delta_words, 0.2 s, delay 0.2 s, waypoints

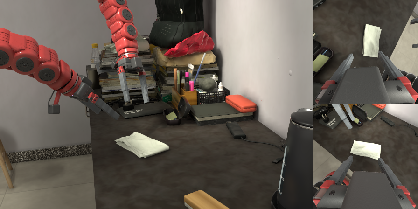R -165 332 1072, 51 71 48, 69 0 -73, 80. L -84 346 1257, 15 87 -47, -66 -27 -70, 80. Camera 474, -1 28 96, 100 5 0

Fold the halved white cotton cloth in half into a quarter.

R left 4 up 6 near 3 tipaway 0 L right 7 up 8 away 8 tipnear 1 tipleft 2
